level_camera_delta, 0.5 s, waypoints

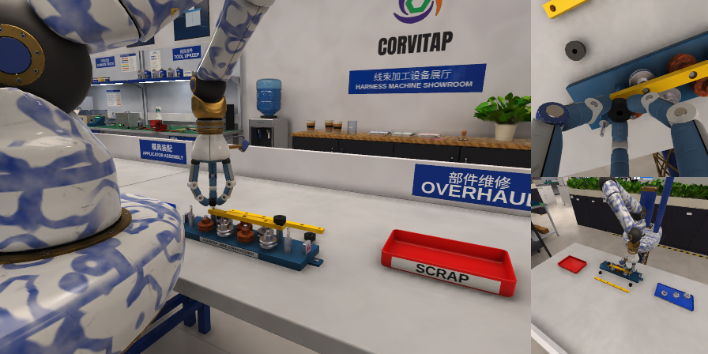R -121 209 696, 0 100 0, 13 0 -99, 19, tips 0 -18 145, 16 8 146, -15 9 146. Base. Camera 1111, 0 22 98, 100 0 0

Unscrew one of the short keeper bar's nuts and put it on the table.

R529478523500574500485t500512495i483494491m517489490 B500500500
